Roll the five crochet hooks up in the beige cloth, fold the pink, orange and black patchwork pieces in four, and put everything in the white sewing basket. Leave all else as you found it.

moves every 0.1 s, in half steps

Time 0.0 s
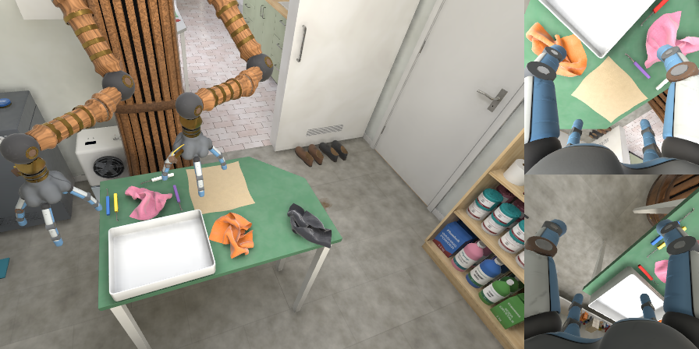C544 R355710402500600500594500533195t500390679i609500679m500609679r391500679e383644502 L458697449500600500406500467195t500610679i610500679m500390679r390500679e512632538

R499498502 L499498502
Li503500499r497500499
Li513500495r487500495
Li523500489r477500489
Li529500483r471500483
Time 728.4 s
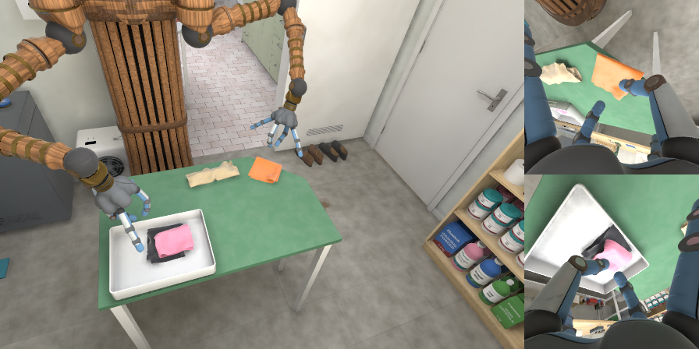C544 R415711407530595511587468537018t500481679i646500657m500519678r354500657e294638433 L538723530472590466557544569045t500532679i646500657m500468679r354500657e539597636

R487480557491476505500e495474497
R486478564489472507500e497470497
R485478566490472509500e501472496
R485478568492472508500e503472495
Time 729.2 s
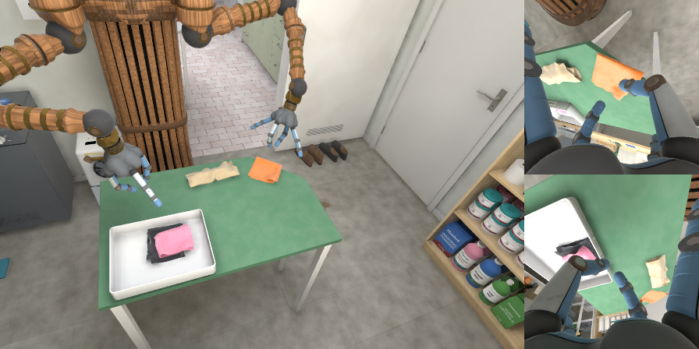C544 R409703435518598506567484572018t500481679i646500657m500519678r354500657e292626433 L538723530472590466557544569045t500532679i646500657m500468679r354500657e539597636

R481502567494472502500e496496501
R479506568496472499500e493502504
R479508570498472499500e493506504
R479508568498472499500e497504503
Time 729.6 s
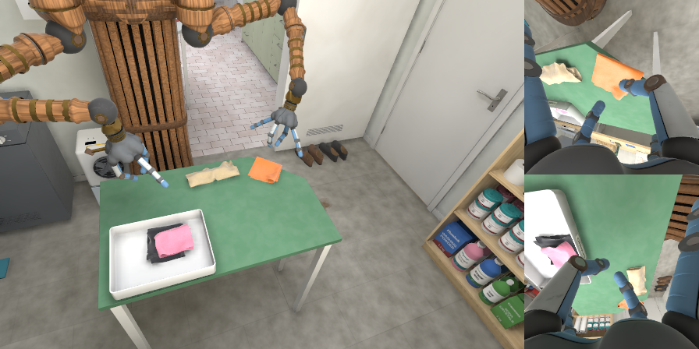C544 R405704450517598505550487586018t500481679i646500657m500519678r354500657e290626434 L538723530472590466557544569045t500532679i646500657m500468679r354500657e539597636

R479508568496472499500e496500501
R481508567496472499500
R482508563498474499500
R485508552498478499500
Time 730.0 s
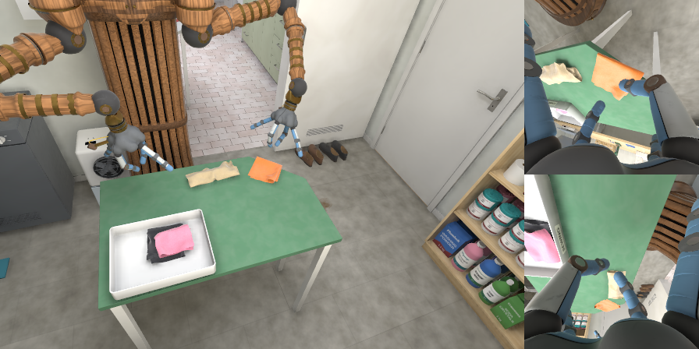C544 R401706462516599505533490594018t500481679i646500657m500519678r354500657e289626434 L538723530472590466557544569045t500532679i646500657m500468679r354500657e539598636

R487504537498484499500
R492502523500490500500
R495500512
R497500505
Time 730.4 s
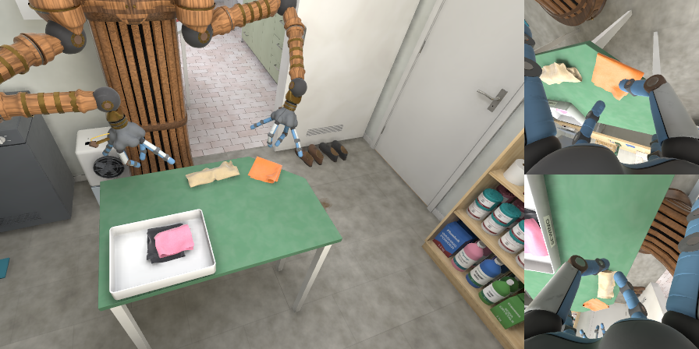C544 R399707469516599506523491597018t500481679i646500657m500519678r354500657e289627434 L538723530472590466557544569045t500532679i646500657m500468679r354500657e539598636

hold
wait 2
L497498497 B500500501
L495498491 B500500504
L492498488500502500500 B500500507
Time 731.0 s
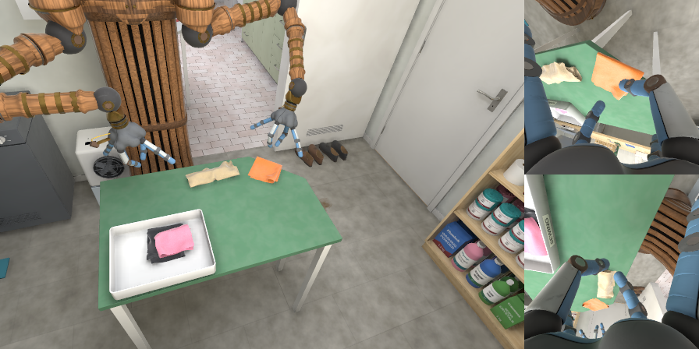C544 R400707470516598506522490597018t500481679i646500657m500519678r354500657e290627433 L538723530472590466557544570045t500532679i646500657m500468679r354500657e539598635

L491498484500504500500 B500500509
L492498477500506500500 B500501511
L488498470499506498500 B500501513
L487498466499506498500e520502466 B500500515
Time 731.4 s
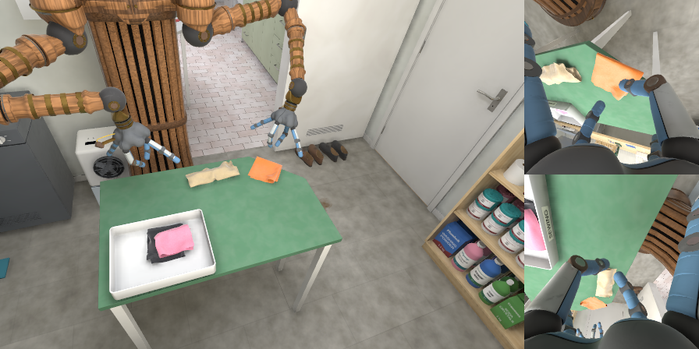C544 R404707470516599507519490598018t500481679i646500657m500519678r354500657e295627431 L539723530472590467558543569045t500532679i646500657m500468679r354500657e540599636

L486498462500506500500e523502461 B500499517
L485496459498508501500e523506461 B500500519
L482496457498508501500 B500500521
L484498457500508500500 B500500522
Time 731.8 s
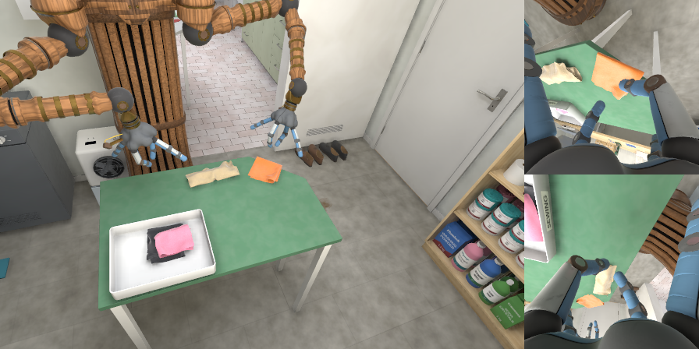C544 R410707472515599508513490599018t500481679i646500657m500519678r354500657e303627426 L538723530472590466557544569045t500532679i646500657m500468679r354500657e542599637

L483498453500508500500 B500500522
L481498451500508500500 B500500522
L481498451500510500500e527506447 B500500523
L481498451499510498500 B500500524
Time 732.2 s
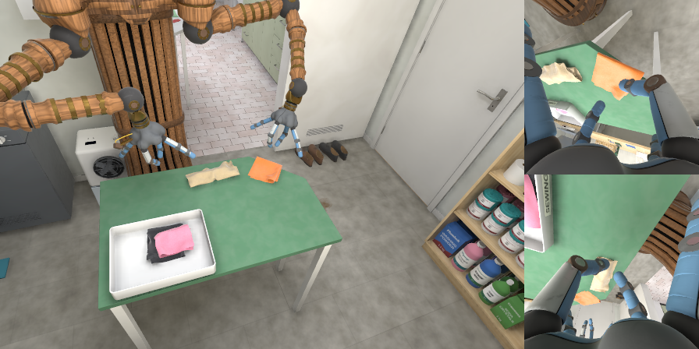C544 R418707474515599509506490599018t500481679i646500657m500519678r354500657e314627421 L538723530472590467558544569045t500532679i646500657m500468679r354500657e543601638

L483498451499508498500 B500500523
L483498453500508500500 B500500522
L484498455500508500500 B500500521
L482498457498508501500e521506455 B500500521
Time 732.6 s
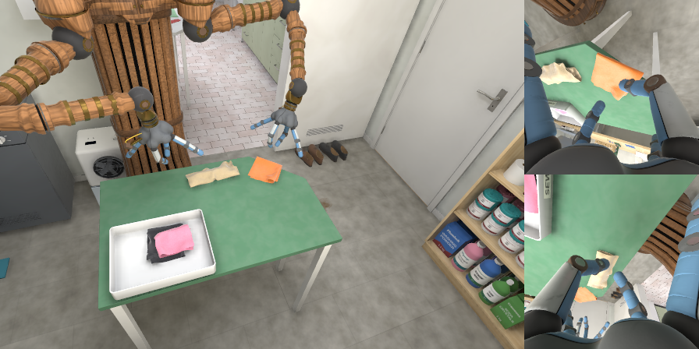C544 R425707477514599510499490600018t500481679i646500657m500519678r354500657e325627416 L539723530472590466557544569045t500532679i646500657m500468679r354500657e544603640

L483496461498508501500e519504455 B500500519
L486496464499506498500e517508462 B500500517
L487498468499506498500e516510467 B500500515
L489498474500506500500 B500500514
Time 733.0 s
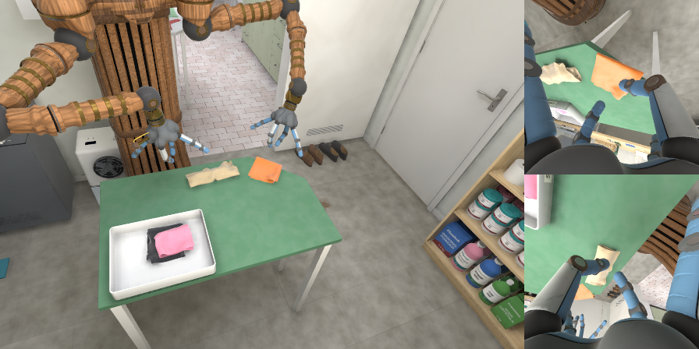C544 R429707479514599510494490599018t500481679i646500657m500519678r354500657e333627414 L539723530472590466557544569045t500532679i646500657m500468679r354500657e544603641

L490498478500504500500 B500500511
L491498482500502500500 B500500509
L492498488500502500500 B500500506
L496498493 B500500504
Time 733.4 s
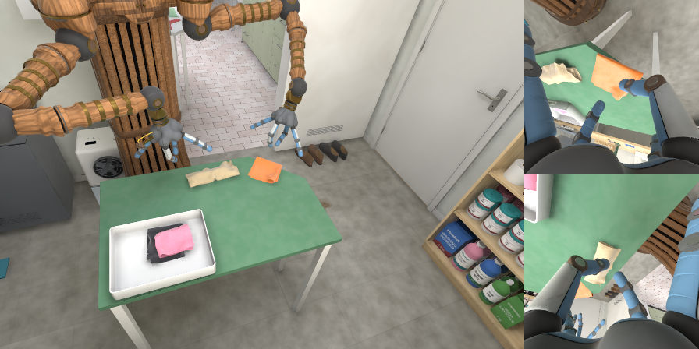C544 R432707480513599511492490599018t500481679i646500657m500519678r354500657e338627412 L539723530472590466557544570045t500532679i646500657m500468679r354500657e544604642

hold
hold
L497504503498498501500
L497510505495496503500
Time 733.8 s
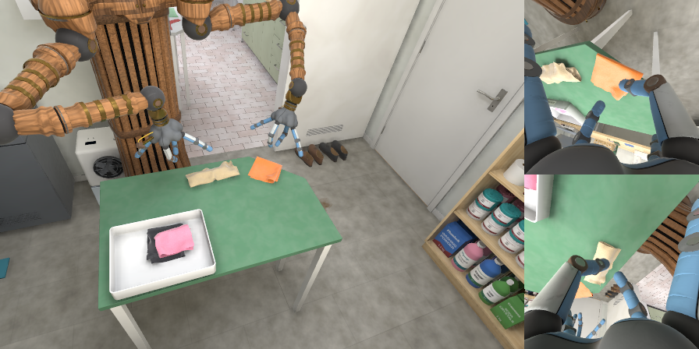C544 R432707480514599511492490599018t500481679i646500657m500519678r354500657e338627412 L539724531472589465556545570045t500532679i646500657m500468679r354500657e544605642

L500520506491492505500
L501530510488490508500
L499536513484488509500
L499538513482486509500e475572546
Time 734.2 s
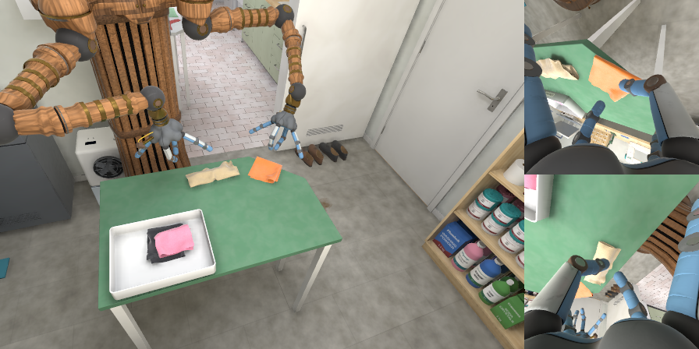C544 R432707480514599511492490599018t500481679i646500657m500519678r354500657e338627412 L539731532470583454547555569045t500532679i646500657m500468679r354500657e540617651

L497538511482486509500e472572543
L498538509484488510500e468582542
L496536507484488510500e463588539
L497534505484490509500e461584533
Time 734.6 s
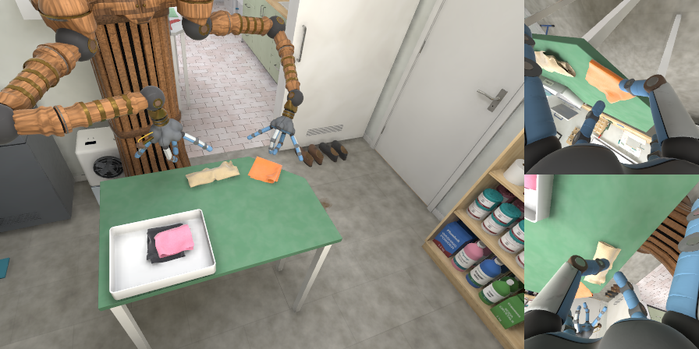C544 R432707480514598511492490599018t500481679i646500657m500519678r354500657e338627412 L539739534468574441536567565045t500532679i646500657m500468679r354500657e533634661

L494532500484492509500e463580524
L492530494484494509500e465580516
L492530492484494509500e463580510
L492528492484494509500
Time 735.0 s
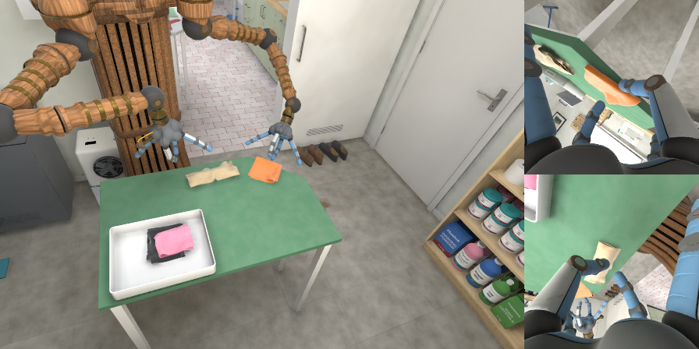C544 R432707480514599511492490599018t500481679i646500657m500519678r354500657e338627412 L538746532466564431528577557045t500532679i646500657m500468679r354500657e524651666

L491526490486494508500
L491522488489496507500
L491518488495498503500
L491514488
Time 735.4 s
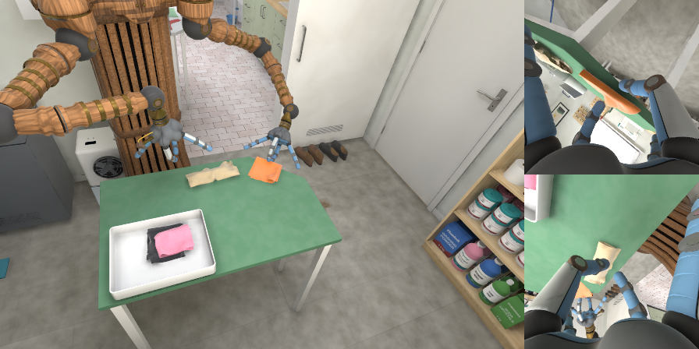C544 R432707480514599511492490599018t500481679i646500657m500519678r354500657e338627412 L536750529466557426524582552045t500532679i646500657m500468679r354500657e518664665

L491512488
L493510489500500500500
L494506491
L497502495
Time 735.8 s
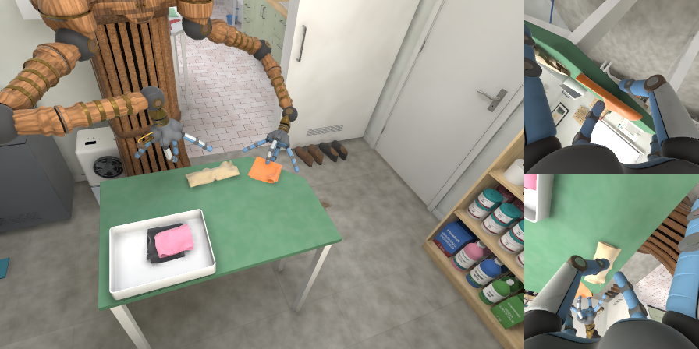C544 R432707480513599511492490599018t500481679i646500657m500519678r354500657e338627412 L535753527465557426524582552045t500532679i646500657m500468679r354500657e518666664

L497506497e506500492
L496510499e504504493
L496510499e500508494
L496510499e500508494
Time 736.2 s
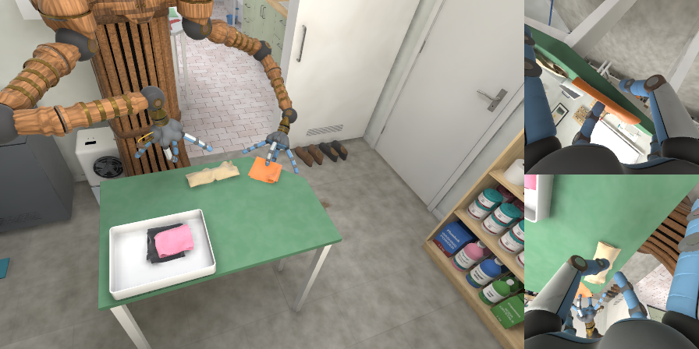C544 R432707480514599511492490599018t500481679i646500657m500519678r354500657e338627412 L535755526465557426524582552045t500532679i646500657m500468679r354500657e518667663

L498506501
L498504501
hold
hold
L499500502
